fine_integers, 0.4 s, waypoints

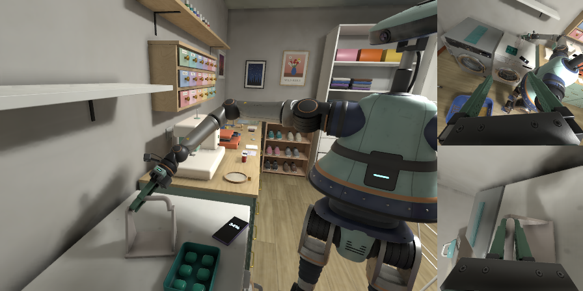R 484 -627 141, 83 -8 -55, -54 -37 -76, 16. L 252 328 579, 28 -77 -58, -77 -54 35, 80. Camera 849 -118 532, -82 -48 -30, -52 86 3
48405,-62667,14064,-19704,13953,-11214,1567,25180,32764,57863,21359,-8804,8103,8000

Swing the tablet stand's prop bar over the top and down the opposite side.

48208,-62722,12987,-18758,13764,-11284,0,25255,32593,57893,21374,-8808,8091,8000
